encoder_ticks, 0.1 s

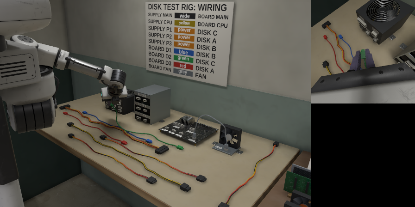R joints -76 109 108 112 -55 -78 69, 726 331 95, 30 65 -70, 91 -42 0, 15. Torso joints 653. Base. Camera -4 -715 549, 66 67 -34, 71 -70 0
1182,3284,3281,3323,1421,1162,2834,15,653,0,0,2048

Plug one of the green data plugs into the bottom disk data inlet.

1130,3276,3249,3416,1483,1250,2939,0,654,0,0,2048
